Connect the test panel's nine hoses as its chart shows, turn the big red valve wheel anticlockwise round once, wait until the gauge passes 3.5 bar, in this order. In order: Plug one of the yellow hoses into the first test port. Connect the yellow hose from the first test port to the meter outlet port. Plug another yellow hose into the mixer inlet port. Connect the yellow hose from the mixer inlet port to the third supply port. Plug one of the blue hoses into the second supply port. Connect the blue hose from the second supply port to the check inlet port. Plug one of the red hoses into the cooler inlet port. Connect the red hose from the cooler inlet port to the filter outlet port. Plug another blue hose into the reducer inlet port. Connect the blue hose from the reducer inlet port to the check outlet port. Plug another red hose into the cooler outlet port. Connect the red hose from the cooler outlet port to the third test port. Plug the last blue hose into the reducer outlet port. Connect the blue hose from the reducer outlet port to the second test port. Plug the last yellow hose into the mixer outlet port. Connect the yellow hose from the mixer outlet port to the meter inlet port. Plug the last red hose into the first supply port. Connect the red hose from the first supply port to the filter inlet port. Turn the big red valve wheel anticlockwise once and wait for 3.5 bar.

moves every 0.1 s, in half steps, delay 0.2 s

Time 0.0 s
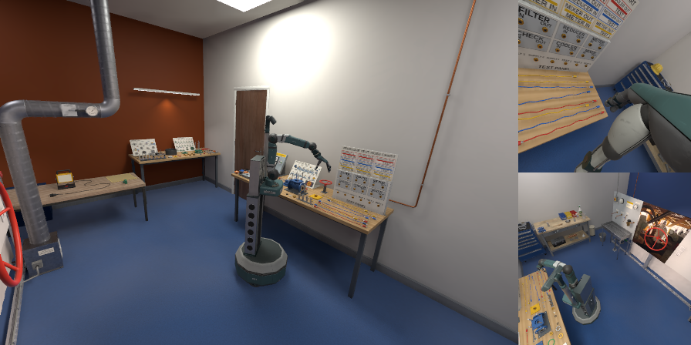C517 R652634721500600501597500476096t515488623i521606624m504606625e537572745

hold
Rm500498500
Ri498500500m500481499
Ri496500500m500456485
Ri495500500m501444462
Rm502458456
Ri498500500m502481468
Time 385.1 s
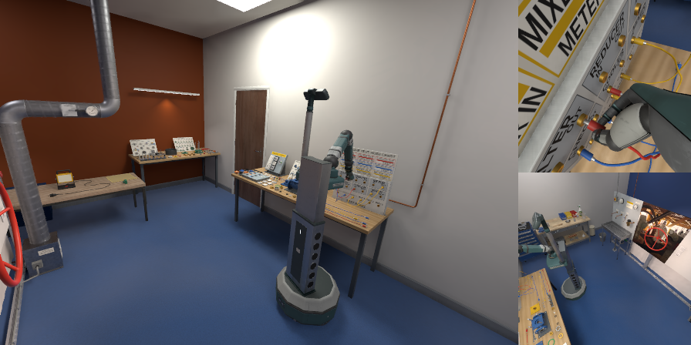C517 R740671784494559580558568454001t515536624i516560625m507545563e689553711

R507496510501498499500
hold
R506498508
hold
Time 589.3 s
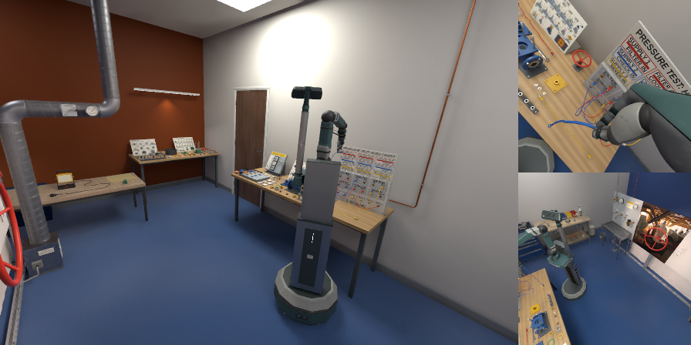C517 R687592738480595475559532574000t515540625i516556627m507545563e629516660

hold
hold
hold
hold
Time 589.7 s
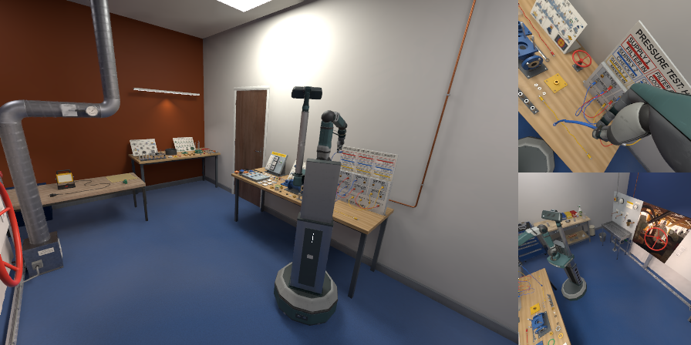C517 R687592738480595475559532574000t515540625i516555627m507545563e629516660

hold
hold
hold
hold
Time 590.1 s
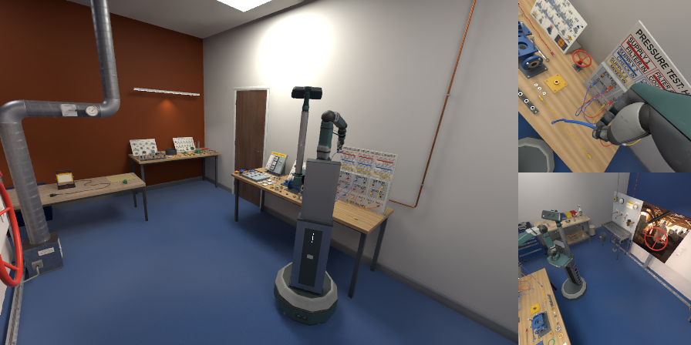C517 R687592738480595475559532574000t515540625i516555627m507545563e629516660

hold
hold
hold
hold
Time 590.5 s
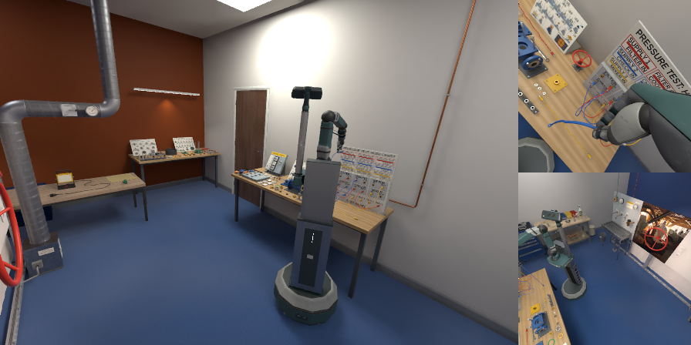C517 R687592738480595475559532574000t515540625i516555627m507545563e629516660

hold
hold
hold
hold
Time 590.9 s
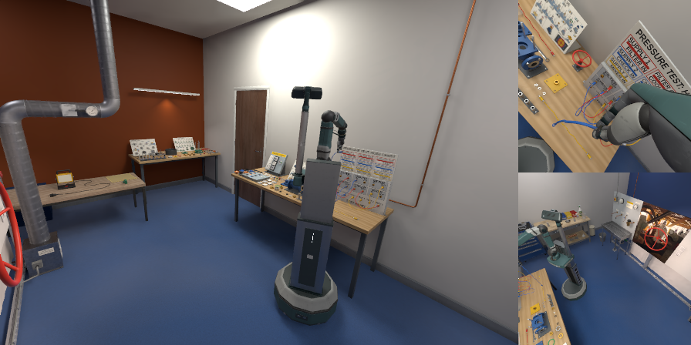C517 R687592738480595475559532574000t515540625i516555627m507545563e629516660

hold
hold
hold
hold
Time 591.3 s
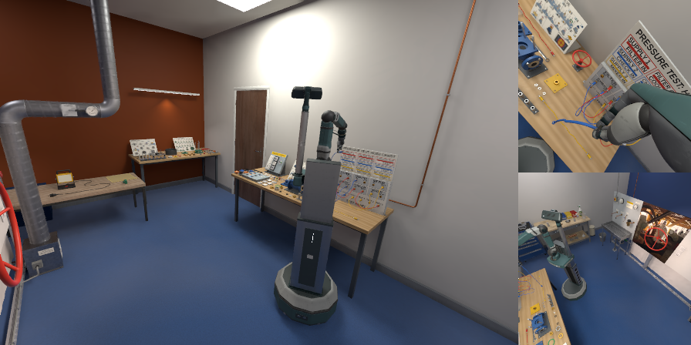C517 R687592738480595475559532574000t515540625i516555627m507545563e629516660

hold
hold
hold
hold
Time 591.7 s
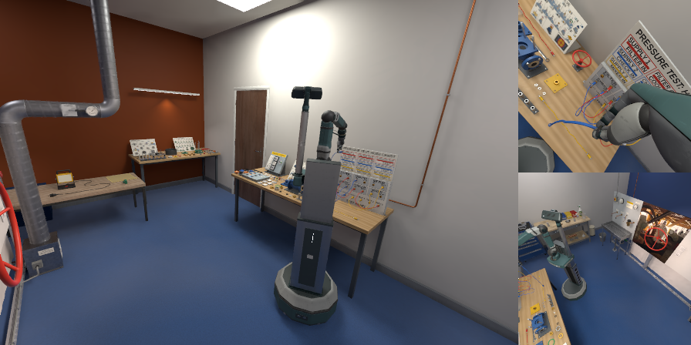C517 R687592738480595475559532574000t515540625i516555627m507545563e629516660

hold
hold
hold
hold
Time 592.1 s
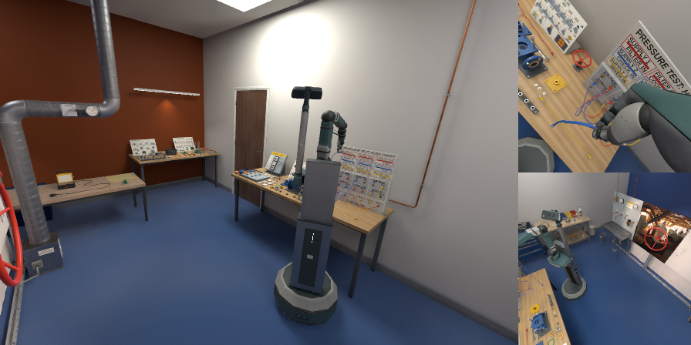C517 R687592738480595475559532574000t515540625i516555627m507545563e629516660

hold
hold
hold
hold
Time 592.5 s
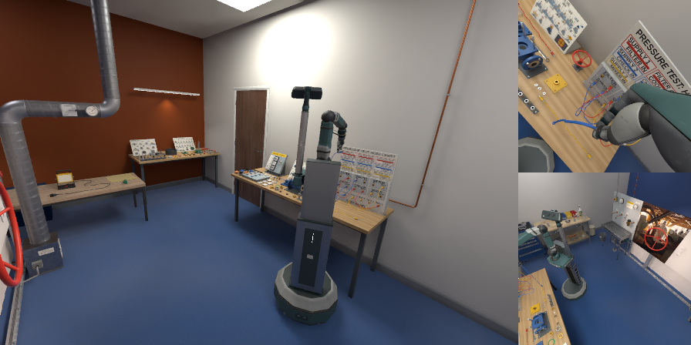C517 R687592738480595475559532574000t515540625i516555627m507545563e629516660

hold
hold
hold
hold
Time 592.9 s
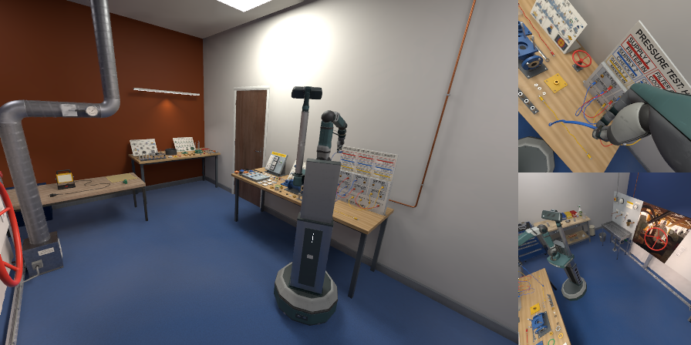C517 R687592738480595475559532574000t515540625i516555627m507545563e629516660

hold
hold
R493504507
R483508517500498503500
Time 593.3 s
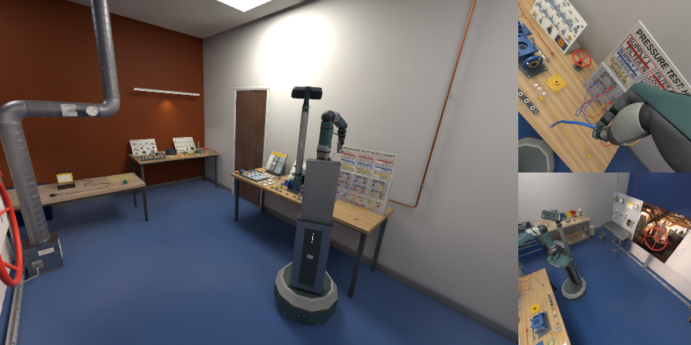C517 R687592738480595475559532574000t515540625i516555627m507545563e629516660

R474514530499498504500
R465520542500498506500
R457530553500498506500t501513496i502485495
R451542556500498506500t502516495i503483494
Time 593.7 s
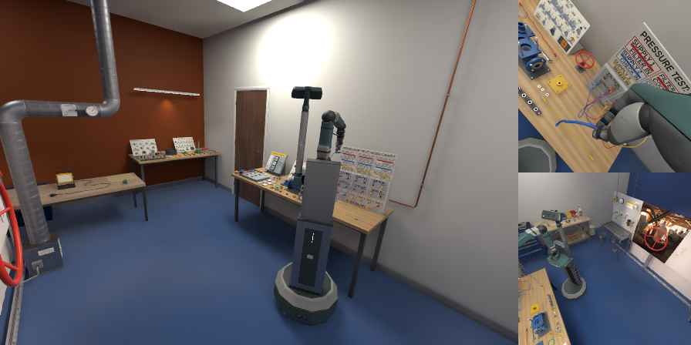C517 R684594741478594474558534574000t515540625i516555627m507545563e630516661

R460558545501498504500t502518494i503481493
R471570530t502519493i504479492
R485568516501500501500t503521492i505477491
R493558504t503523491i505475490
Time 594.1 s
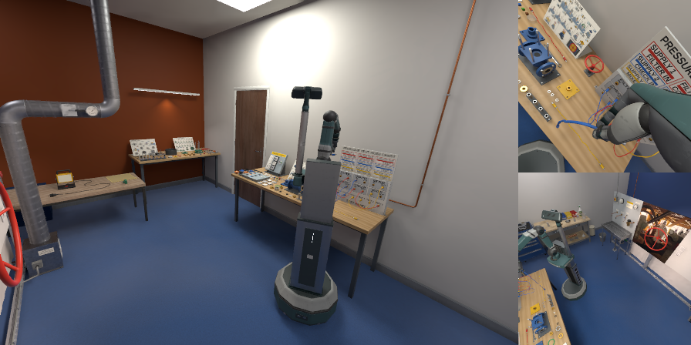C517 R675603752475593474555536575000t514540625i516556627m507545563e635516668

R497542500
R497528500t503521492i504477491
R499520499t502515495i503483494
R500516500t502512496i503486496
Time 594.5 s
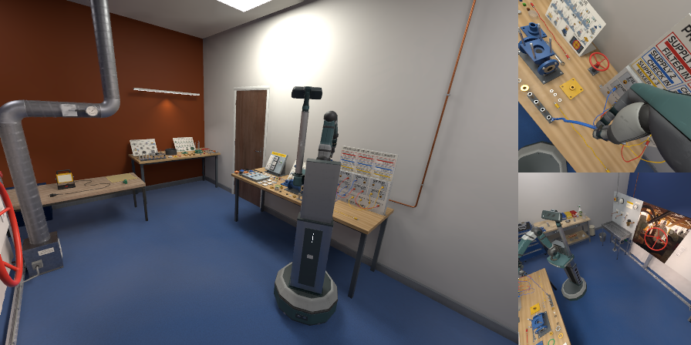C517 R674616754475593474555536575000t514540625i516555627m507545563e637517673

R500514500i502486495
R500512500
R500512500
R500514500
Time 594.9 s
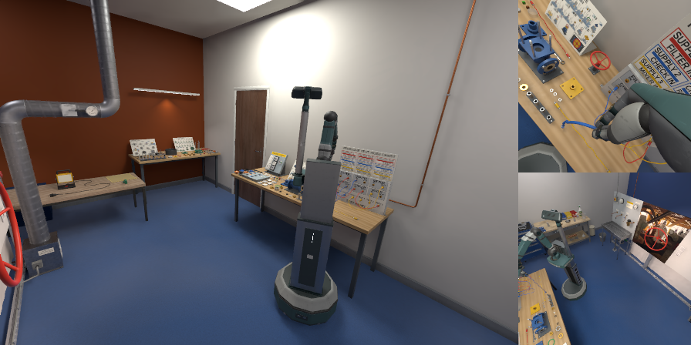C517 R673620754475593474555536575000t515539625i518554626m507545563e638517675

R500514500
R500512500
R500512500
R500514500
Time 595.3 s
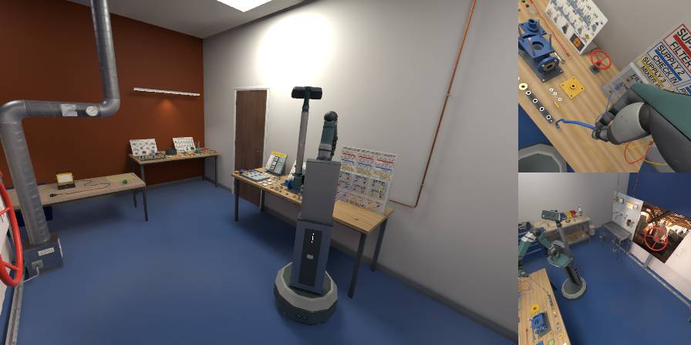C517 R673623754475593474555536575000t515539625i517554626m507545563e639517676

R500514500
R501512499
R508508491500504500500
R517504480500508500500
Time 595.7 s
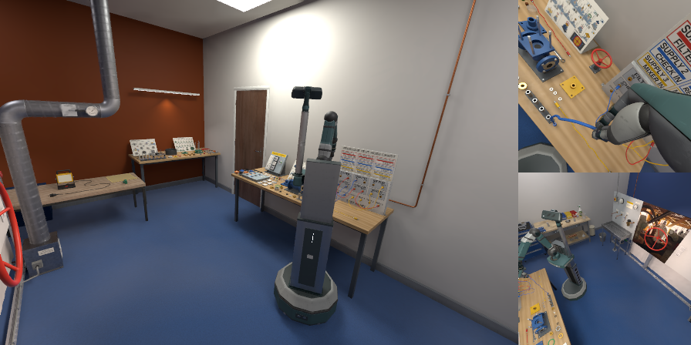C517 R673626754475593474555536575000t515539625i517554626m507545563e640517678

R529500467500512500500
R540500455500514500500t501512496i501489496
R550508443499514499500t501511497i501490497m500500501
R557514433497512497500m500500502
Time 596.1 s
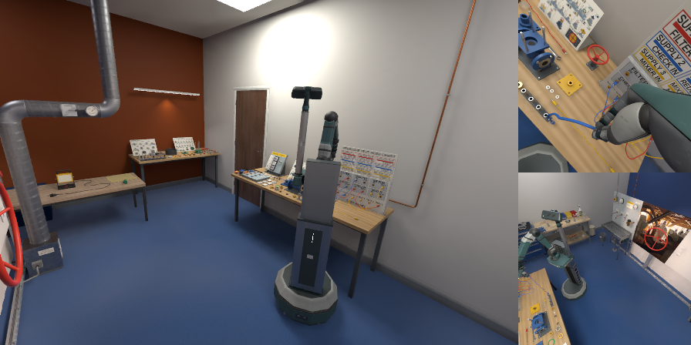C517 R677627750473593476559536572000t515539625i517554626m507545563e640517677

R558522428496504496500m500499503
R558530425494496494500m500499503
R558536425493490493500m500499503
R558538425491488492500
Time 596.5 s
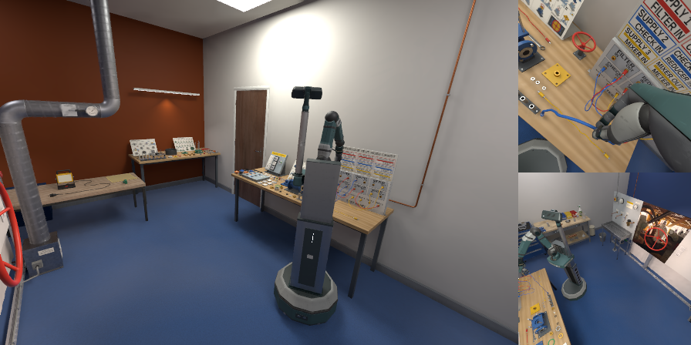C517 R688630737473593476566536566000t514540625i517555626m507545565e640517673

R557544427493490493500m500500502
R554550430494494492500
R553558434496496493500
R551564438496500493500m500500501
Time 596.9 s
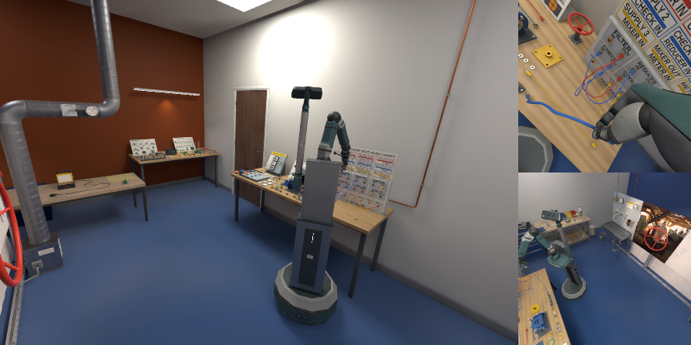C517 R701640720480593469563536569000t514540625i517555626m507544568e648518675

R550568443497502492500t501511496i501488496
R549570444497502492500
R546570444497502492500
R546572444497502492500t502512496i502487496
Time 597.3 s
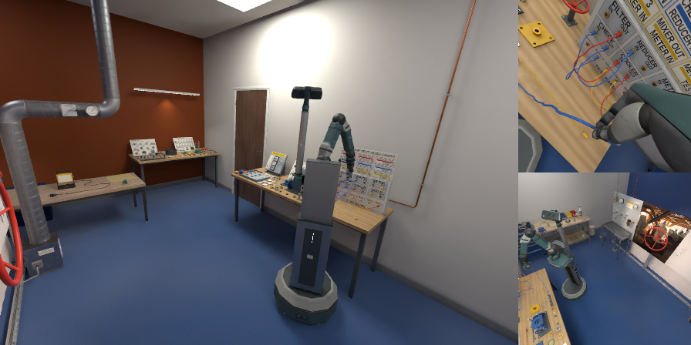C517 R710652709484593467565535568000t514540625i516555627m507544569e658521679

R544574445497502492500t502513496i503486495m500500499
R540576450498502490500t502514496i503485495
R539578454500504486500t502515495i503484494m500500498
R535582456501504482500t502516495i502482494
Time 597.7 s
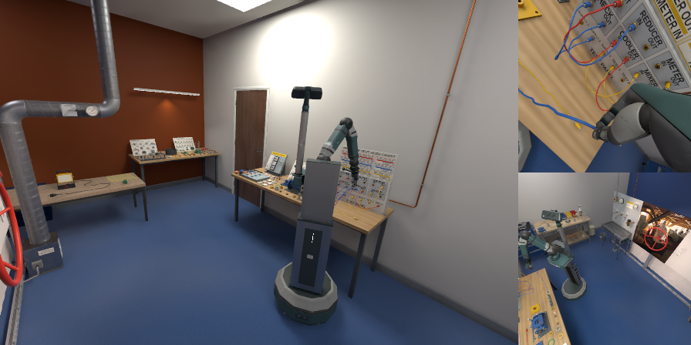C517 R721669697489593466568533565000t515540625i517555627m507544569e679531681

R532584458501506482500t502517494i502481493m500500498
R530584463502506480500t502518493i502480492
R530586463501506479500t501519493i501479492m500501498
R528586463500504480500t501520492i501478491
